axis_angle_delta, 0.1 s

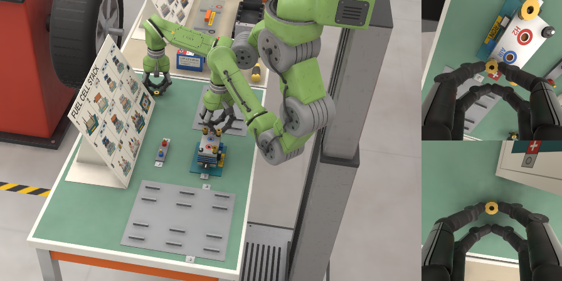R 510 -242 13, 0 1 -100, 97 26 1, 15, tips 18 -15 147, 18 16 147, -18 6 143, -18 -7 143. L 259 4 93, 0 0 -100, 86 50 0, 14, tips 18 15 146, 18 -16 146, -18 -6 142, -18 6 142. Base. Camera 117 1385 1296, 8 -73 -67, -99 -16 5

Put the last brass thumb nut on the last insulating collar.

right position: 0.0 0.0 0.0; gripper: 0.0; thumb: 0.0 1.2 -0.4; index: 0.0 -1.7 -0.7; middle: 0.0 -0.6 -0.2; ring: 0.0 0.6 -0.2
left position: -0.2 0.0 0.1; rotation: 0.00 0.01 -1.00 6.0; gripper: 0.0; thumb: 0.0 -1.6 -0.6; index: 0.0 2.3 -1.0; middle: 0.0 1.2 -0.5; ring: 0.0 -1.2 -0.5
base: 0.0 0.0 0.0
